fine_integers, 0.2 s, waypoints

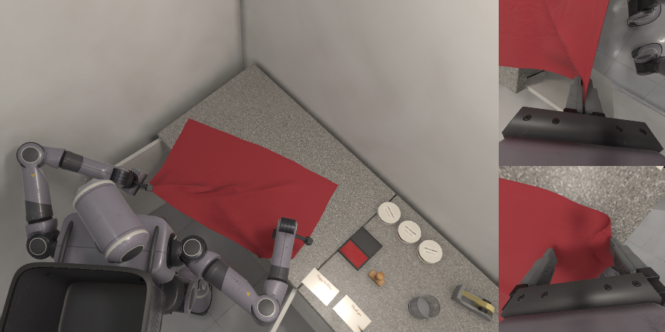R 153 -558 911, -3 0 -100, -99 10 3, 94. L 348 12 943, 22 -17 -96, -83 48 -28, 7. Camera -214 -472 2509, 39 4 -92, 6 -100 -1
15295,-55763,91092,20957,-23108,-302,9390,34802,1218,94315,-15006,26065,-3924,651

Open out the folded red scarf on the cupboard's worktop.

16922,-56262,89092,20962,-23125,-296,1755,34827,1192,94291,-15007,26081,-3907,0
